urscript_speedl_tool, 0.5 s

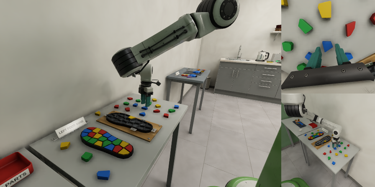R 42 372 851, 0 100 0, 52 0 -86, 43. Base. Camera 414, 1 33 94, 100 -3 0

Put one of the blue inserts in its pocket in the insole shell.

speedl(in_tool([-0.006, -0.001, 0.037, 0.00, 0.00, 0.00]), a=5)
rq_move(248)
set_base([0.000, 0.000, 0.000])
